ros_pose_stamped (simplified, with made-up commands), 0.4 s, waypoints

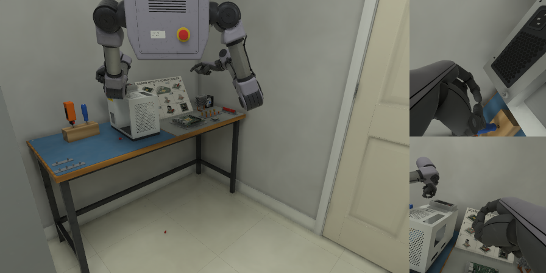R 418 -141 1110, 13 60 -79, 75 46 47, 0, tips 33 78 95, 26 110 121, 5 40 64, -11 38 58, -27 36 55. L 532 418 1036, -18 23 -96, -83 -56 2, 0, tips 15 -35 108, 21 -53 110, 5 -44 71, -11 -40 63, -27 -38 57. Base. Camera -1043 -34 1353, 92 -9 -38, -10 -100 1
right_pose: {position: {x: 0.4183, y: -0.1409, z: 1.1098}, orientation: {x: -0.415, y: -0.851, z: -0.313, w: 0.077}}
right_gripper: {position: 0.0000}
right_thumb: {thumb_x: 0.0326, thumb_y: 0.0782, thumb_z: 0.0948}
right_index: {index_x: 0.0264, index_y: 0.1099, index_z: 0.1212}
right_middle: {middle_x: 0.0050, middle_y: 0.0401, middle_z: 0.0638}
right_ring: {ring_x: -0.0113, ring_y: 0.0378, ring_z: 0.0584}
right_little: {little_x: -0.0268, little_y: 0.0361, little_z: 0.0547}
left_pose: {position: {x: 0.5316, y: 0.4181, z: 1.0356}, orientation: {x: -0.874, y: 0.463, z: 0.136, w: 0.062}}
left_gripper: {position: 0.0000}
left_thumb: {thumb_x: 0.0155, thumb_y: -0.0350, thumb_z: 0.1082}
left_index: {index_x: 0.0214, index_y: -0.0530, index_z: 0.1095}
left_middle: {middle_x: 0.0050, middle_y: -0.0435, middle_z: 0.0713}
left_ring: {ring_x: -0.0114, ring_y: -0.0403, ring_z: 0.0632}
left_little: {little_x: -0.0272, little_y: -0.0379, little_z: 0.0574}
base: {forward: 0.0000, left: 0.0000, turn_left: 0.000}

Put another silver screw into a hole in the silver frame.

right_pose: {position: {x: 0.4184, y: -0.1409, z: 1.1099}, orientation: {x: -0.414, y: -0.851, z: -0.313, w: 0.077}}
right_thumb: {thumb_x: 0.0328, thumb_y: 0.0782, thumb_z: 0.0948}
right_index: {index_x: 0.0260, index_y: 0.1100, index_z: 0.1211}
right_middle: {middle_x: 0.0050, middle_y: 0.0402, middle_z: 0.0640}
right_ring: {ring_x: -0.0111, ring_y: 0.0379, ring_z: 0.0583}
right_little: {little_x: -0.0266, little_y: 0.0354, little_z: 0.0553}
left_pose: {position: {x: 0.6113, y: 0.3944, z: 1.0586}, orientation: {x: -0.805, y: 0.558, z: 0.129, w: 0.154}}
left_thumb: {thumb_x: 0.0154, thumb_y: -0.0366, thumb_z: 0.1071}
left_index: {index_x: 0.0214, index_y: -0.0515, index_z: 0.1086}
left_middle: {middle_x: 0.0050, middle_y: -0.0435, middle_z: 0.0717}
left_ring: {ring_x: -0.0113, ring_y: -0.0403, ring_z: 0.0636}
left_little: {little_x: -0.0271, little_y: -0.0379, little_z: 0.0578}
base: {forward: 0.0001, left: -0.0002, turn_left: 0.000}
